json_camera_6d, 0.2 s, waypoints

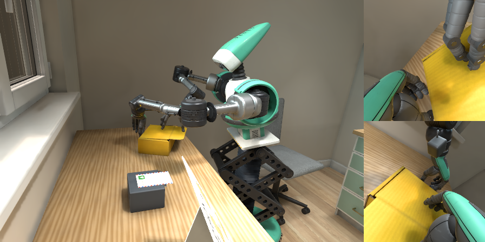R -46 38 1161, -10 95 31, -99 -13 9, 94, tips 16 -8 124, 21 101 126, 4 101 125, -12 101 122, -28 101 104. L -217 66 1185, -12 94 31, 4 32 -95, 31, tips 15 -23 125, 21 -70 126, 4 -70 125, -12 -71 121, -27 -72 109. Base. Camera 495, 5 -95 -31
{"right": {"position": [-0.046, 0.038, 1.161], "rotation": [-0.128, 0.296, -0.947, -0.987, -0.134, 0.092], "gripper": 0.094, "thumb": [0.016, -0.008, 0.124], "index": [0.021, 0.101, 0.126], "middle": [0.004, 0.101, 0.125], "ring": [-0.012, 0.101, 0.122], "little": [-0.028, 0.101, 0.104]}, "left": {"position": [-0.217, 0.066, 1.185], "rotation": [0.991, 0.103, 0.081, 0.044, 0.318, -0.947], "gripper": 0.031, "thumb": [0.015, -0.023, 0.125], "index": [0.021, -0.070, 0.126], "middle": [0.004, -0.070, 0.125], "ring": [-0.012, -0.071, 0.121], "little": [-0.027, -0.072, 0.109]}, "base": [0.000, 0.000, 0.000]}

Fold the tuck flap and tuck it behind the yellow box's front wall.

{"right": {"position": [-0.045, 0.053, 1.165], "rotation": [-0.129, 0.300, -0.945, -0.961, -0.272, 0.044], "gripper": 0.093, "thumb": [0.015, -0.007, 0.125], "index": [0.021, 0.101, 0.126], "middle": [0.004, 0.102, 0.125], "ring": [-0.012, 0.102, 0.122], "little": [-0.028, 0.101, 0.104]}, "left": {"position": [-0.210, 0.066, 1.184], "rotation": [0.991, 0.103, 0.082, 0.045, 0.318, -0.947], "gripper": 0.032, "thumb": [0.015, -0.023, 0.125], "index": [0.021, -0.070, 0.125], "middle": [0.004, -0.070, 0.125], "ring": [-0.012, -0.070, 0.121], "little": [-0.027, -0.073, 0.109]}, "base": [0.000, 0.000, 0.000]}
